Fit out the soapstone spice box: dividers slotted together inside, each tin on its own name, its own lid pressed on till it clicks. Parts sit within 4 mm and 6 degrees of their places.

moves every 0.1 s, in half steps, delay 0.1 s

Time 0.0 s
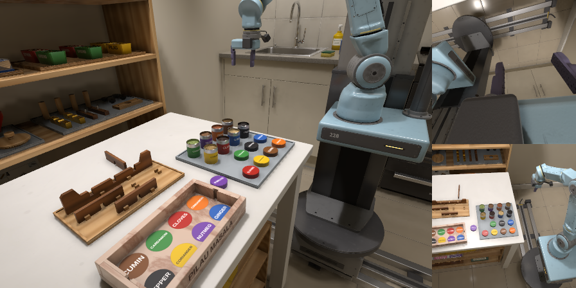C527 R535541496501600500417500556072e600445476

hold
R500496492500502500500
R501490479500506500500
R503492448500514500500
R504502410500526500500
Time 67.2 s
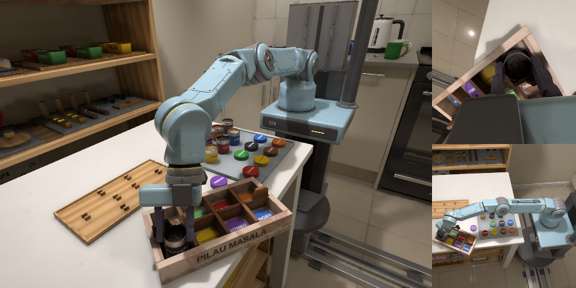C527 R487585326500590456400500499040e526526420

hold
hold
R500502500
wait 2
R502486500
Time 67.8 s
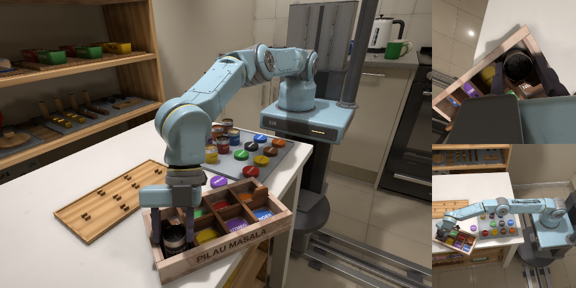C527 R487585326500590456400500499046e526527420

R503468503
R506456515500498500500
R508454531
R510466549502496500500
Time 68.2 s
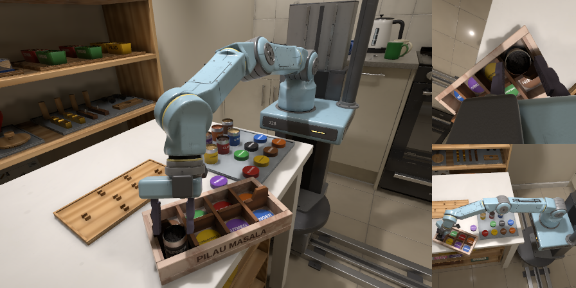C527 R488580328500590456400500499046e525520421

R514480563502494500500
R515488568502492500500
R517486578502492500500
R520492590502492501500e481424573
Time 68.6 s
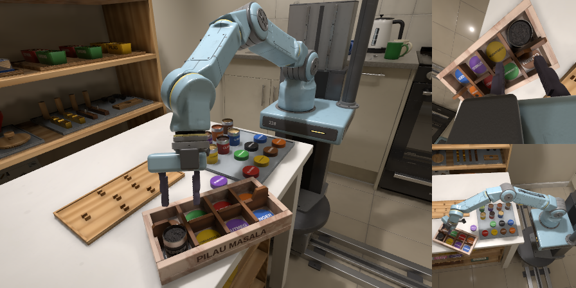C527 R490574340502590457400500495046e522501432

R522494604502490501503e481426581
R526496619504488499500
R528500629504488499500
R528502635504488499500
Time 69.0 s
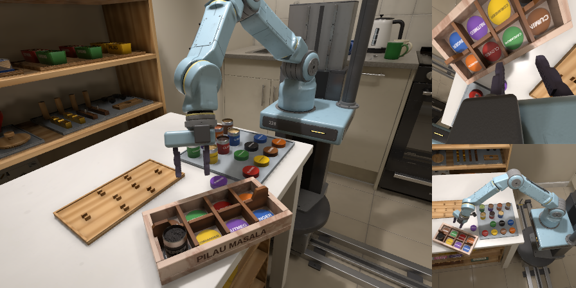C527 R495573362504591458401499488049e518484449

R528504637504488499500
R529506635504488499500
R529506633504486499500
R528508635504486499500
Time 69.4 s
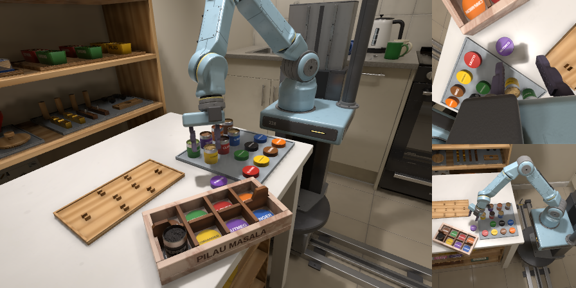C527 R501573392508592461402499479049e517472470

R528508637504488501500
R528510637504488501500
R528510637504486499500
R527512633504488499500
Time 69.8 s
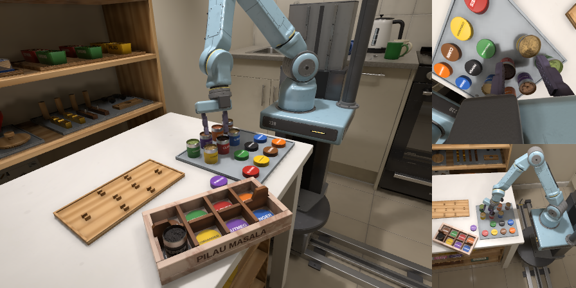C527 R508575422510593464405499470049e519464490

R528512635504488499500
R525510626504488499500
R522510614504488499500
R517508584502492500500
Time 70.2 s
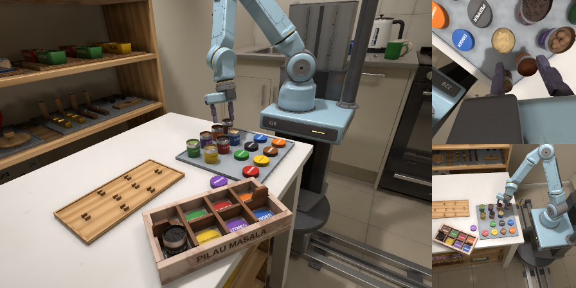C527 R514577450513593467408500461049e522462511

R512506557502496500500
R506504532502496500500
R501502514
R500502506
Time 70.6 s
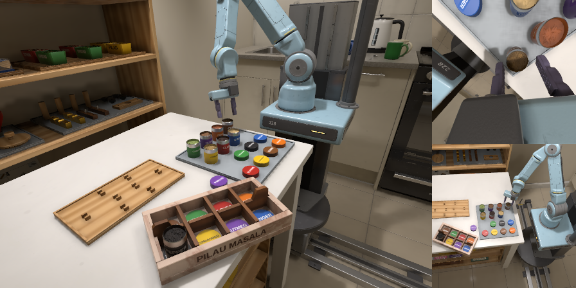C527 R516578464515594469410500457049e525461521

hold
hold
R500500500
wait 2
R500512498
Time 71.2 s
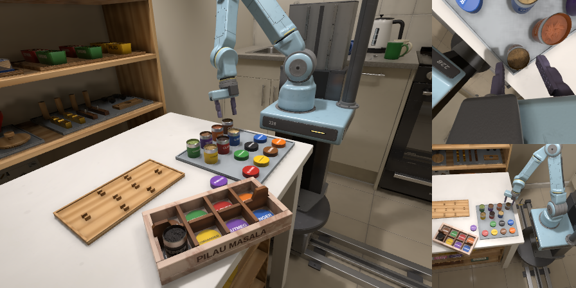C527 R516578465515594469410500457049e525461521

R500524498500500502500
R499530496
R499530496
R498522499
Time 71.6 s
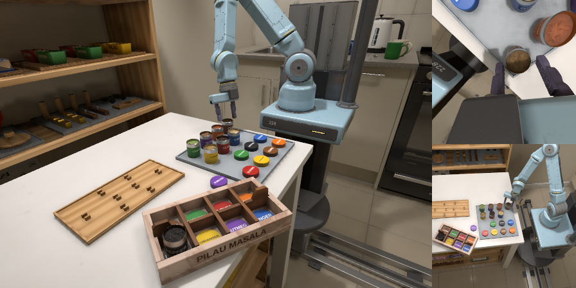C527 R516582464514594469410500457049e522463519

R498510499500502500460
R498502500500502500460
R500502500500500500460
R500500500500498500490
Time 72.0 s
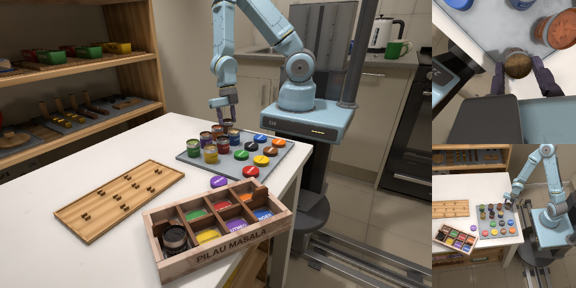C527 R516585464514594469409500458041e519465517

R500500500500500500490
R500498498500500500490
R500492500
R500478500
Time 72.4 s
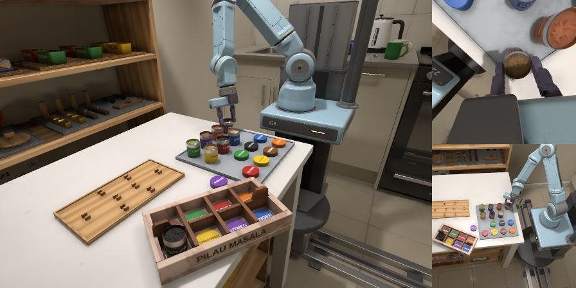C527 R516585464514594469410500457040e519465517

R500462500
R499442496
R497432486500502500500
R486442454500506500500
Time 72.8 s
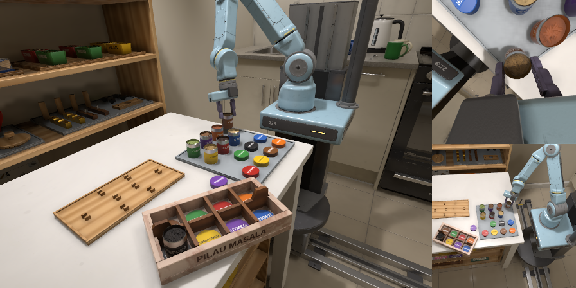C527 R516577464514594469410500457040e526460520

R475462416500508498500
R468478388500510498500
R465488377498512500500
R461496368498514500500
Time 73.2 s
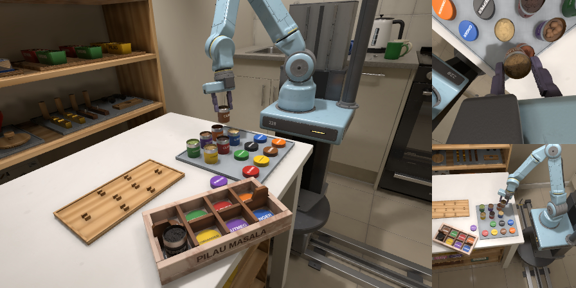C527 R511568448513594469407500462040e528458512

R460500366500514500500
R460502364500514502500
R459504362499514502500
R459508360499516502500
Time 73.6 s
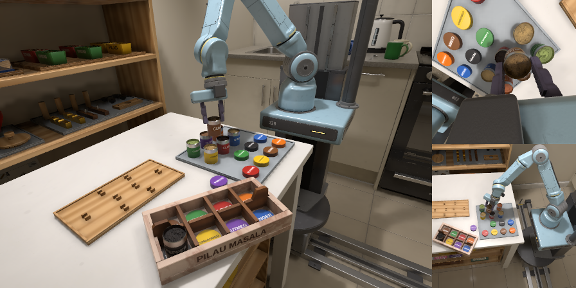C527 R504568423511594468404501470040e521463490

R457510362500516502500e479552398
R457510362500514500500e481560398
R456512358498514500500e488568394
R461514368499514502500
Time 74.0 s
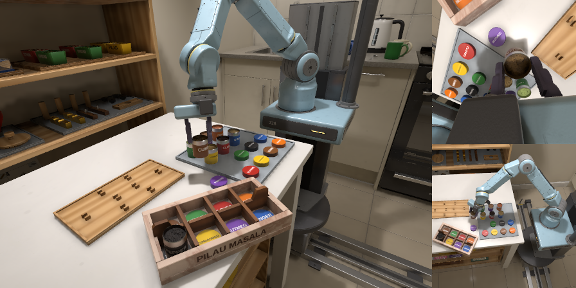C527 R494569389507594467402501482040e516474467

R461512378500514502500
R464512387500512502500
R470512402499510502500
R473510416498510500500
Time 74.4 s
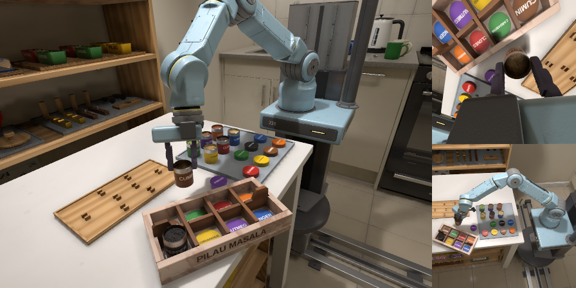C527 R486572361503594467400500492040e516490446

R475510426500508500500
R478508437500506500500
R485506454499504502500
R490504476499504502500
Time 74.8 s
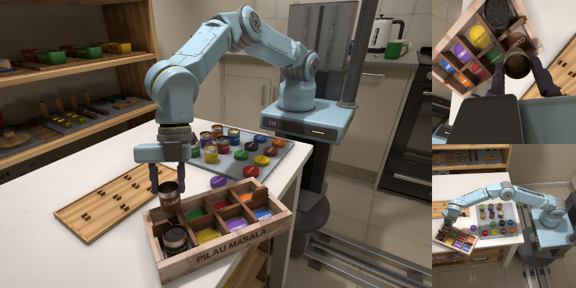C527 R482574345501594467400501498040e519507432

R495502489
hold
R500500498
hold
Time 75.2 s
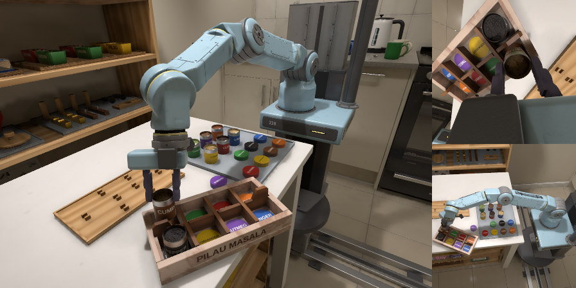C527 R480575341500594466400500499040e520512429

hold
hold
R500516498500500498500
R501534498
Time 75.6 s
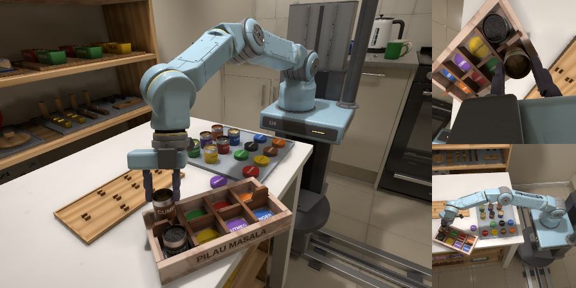C527 R480575341500594466400499499040e520512429

R501544498
R500542500
R498530500
R498516500500500500510
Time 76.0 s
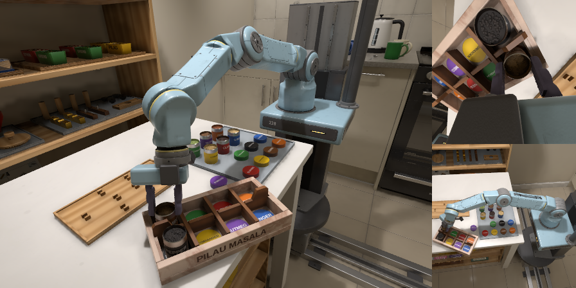C527 R480584341501594466400500499040e519517428

R500506500500500500506
hold
hold
hold
hold
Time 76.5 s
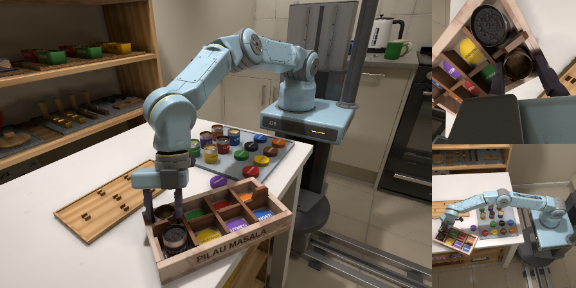C527 R480585341501594466400500499046e519518428

R502480500
R505462503500500498500
R511450520
R515452542502500500500
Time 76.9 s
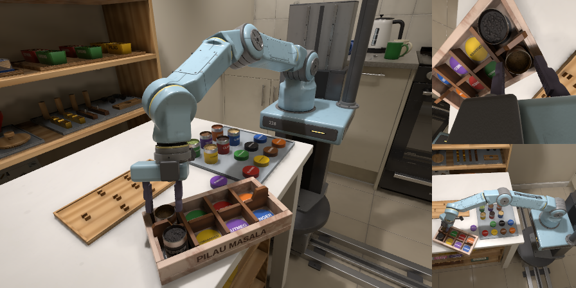C527 R481580341501594466400501499046e519515428

R518462564504500501500
R523482575
R525490582504500499503
R529494594504500499500
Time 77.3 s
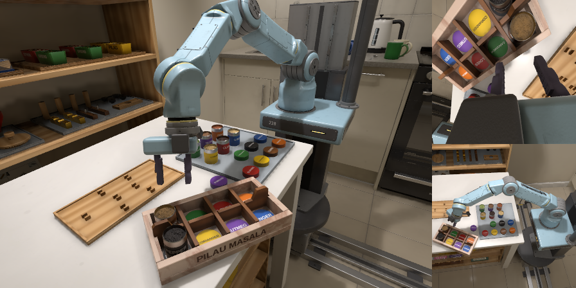C527 R485573356501595467400501499047e518496439

R532502605506500499500e499426572
R536508621506500500500
R538512629506500500500
R543516631506498500500
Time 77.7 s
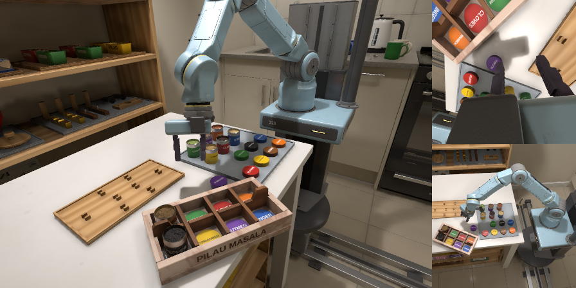C527 R492574380500596471400500500049e519480454

R540518628508498498500
R534518611506500499500
R524514579504500499500
R517510551504500499500
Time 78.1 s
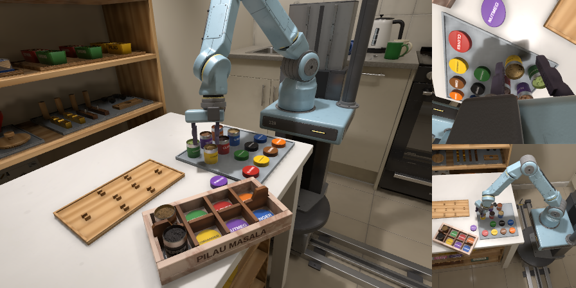C527 R500577405501597474400501500049e522468468

R508506525
R502504510
R501502504
hold
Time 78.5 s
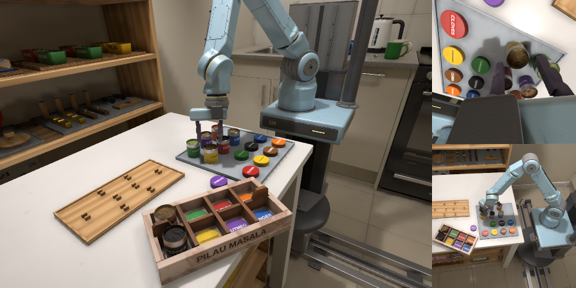C527 R502578410501597475400501499049e523466471

hold
hold
R500500500
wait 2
R500512500
R500524500500500502500
R498532499
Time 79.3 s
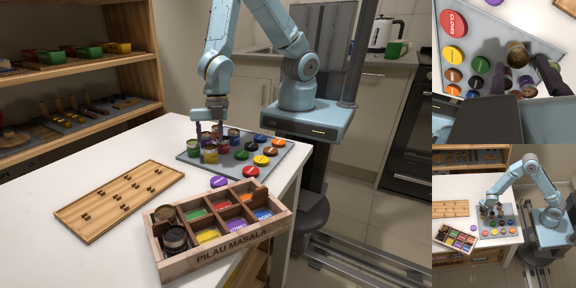C527 R502579411501597476400501499049e523466471

R498534499
R496524499
R496510501500498500460
R498504500500498500460
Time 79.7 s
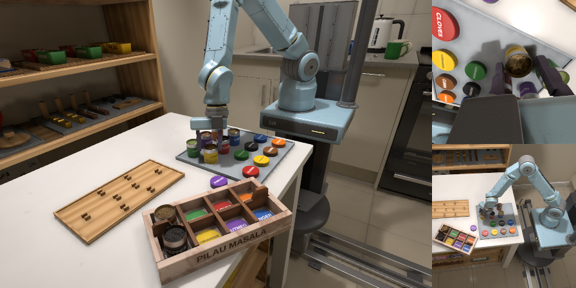C527 R502586410500597476400500499049e520470467

R498502500500500500460
R500500500500502502460
R500500500500500500490
R502500500500500500490
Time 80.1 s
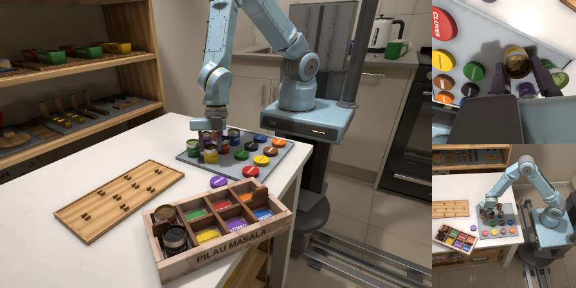C527 R501586410500597476400500499040e520470467

R500500500500500500490
R500496500
R500492498
R500484490
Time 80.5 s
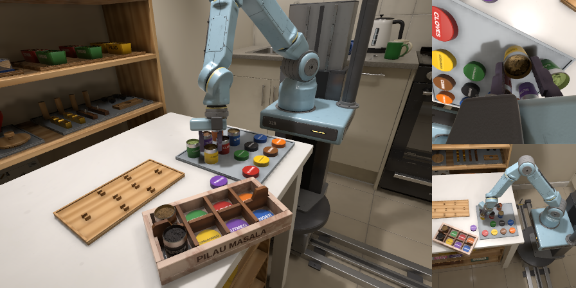C527 R501586410500597476400500499040e520470467

R500476473
R500468440
R501466405
R501470380
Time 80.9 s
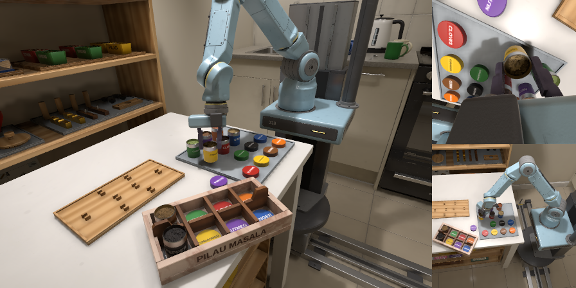C527 R501581404500597476400500499040e522469465

R501472370
R501476364
R502482366
R501486370
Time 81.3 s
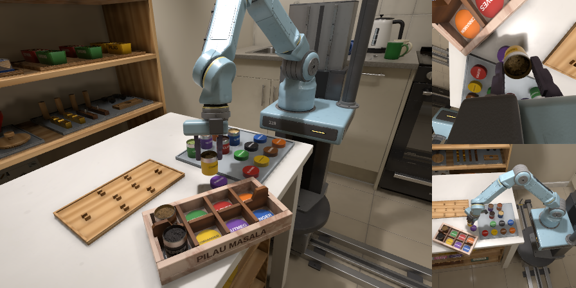C527 R501575376500597476400500499040e525477450

R499488379
R500494391
R499500405
R498502418
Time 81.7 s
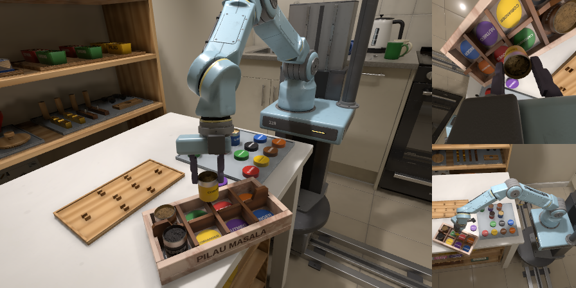C527 R502572349500597477400500499040e529492432

R501506436
R502512458
R499510478
R498506492
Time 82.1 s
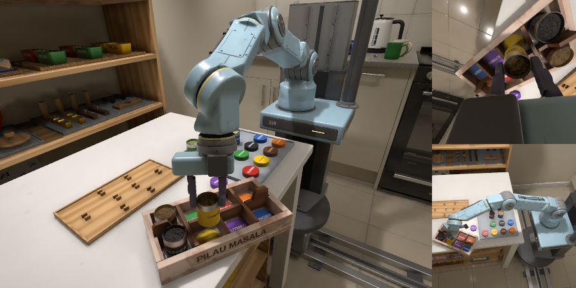C527 R502574335500597476400500499040e532507421

R500502498
hold
hold
R500500500
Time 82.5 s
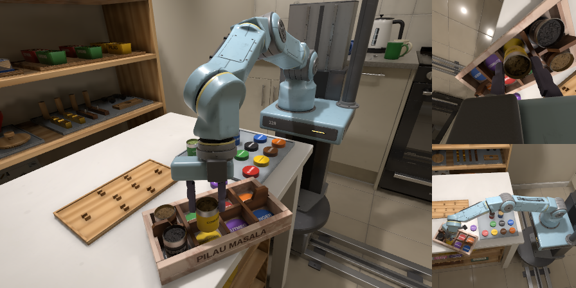C527 R502575334500597476400500499040e532509420

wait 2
R500502500
R500516498
R500534498500500498500
R500544498
R498544500
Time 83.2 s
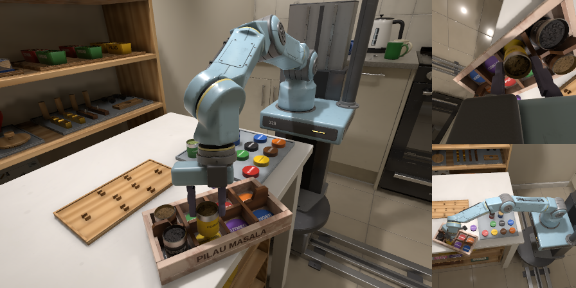C527 R502577334500597476400500499040e532511420

R498530500
R500516500500500500510
R500506500500500500506
hold
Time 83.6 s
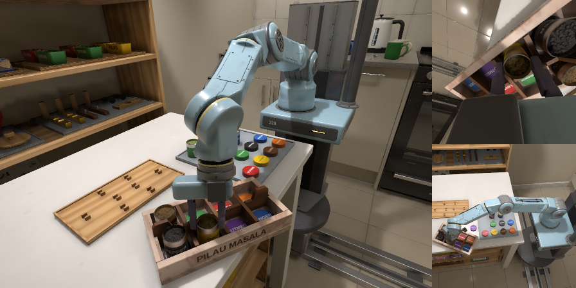C527 R501585334501597476400501499041e531514419

hold
hold
hold
R502482500
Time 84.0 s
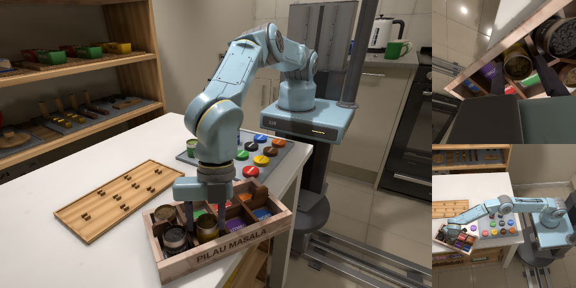C527 R501586334501597476400501499047e531515419

R503464503502500500500
R501450522
R495452545504498499500
R487462573506498499500
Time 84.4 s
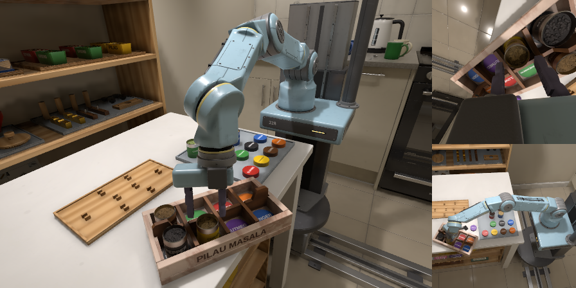C527 R502578337501597477400501499046e531509421

R484480595508498500500e473418566
R482488612508496500503
R480494629510496500500
R480502637513496501500
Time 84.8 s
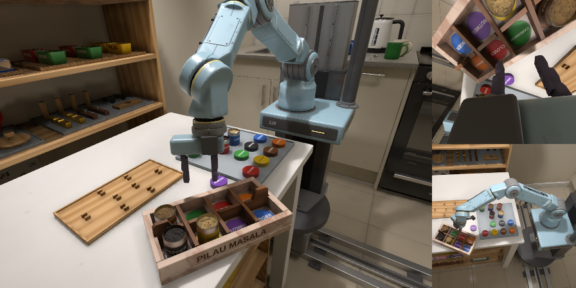C527 R498573359502598482400501496049e526492435

R479508641513496501500
R478512642513496501500
R477514646513496501500
R479514637513496501500
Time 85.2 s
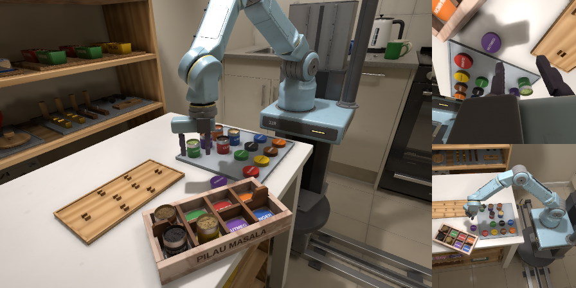C527 R493575390501600491400500494050e523477451

R479516631512496499500
R482514612510496500500
R487512581506498500500
R492508551504498501500
